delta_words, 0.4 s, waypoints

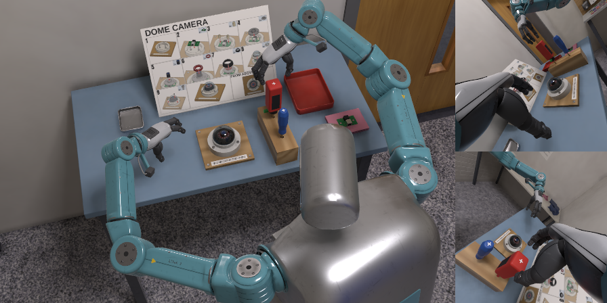R 92 1228 1162, 0 100 0, -96 0 -29, 65, tips 15 7 124, 24 86 125, 7 88 125. L -217 1336 1002, 22 93 30, -55 37 -75, 89, tips 15 4 125, 24 -99 125, 6 -100 125. Base. Camera 1487, -3 81 59, 100 4 0

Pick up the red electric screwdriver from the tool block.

R down 1 tipaway 0 close 3t500502500i500499500m500497500 L right 0 open 1t500501500i500500500m500500500 B500500500
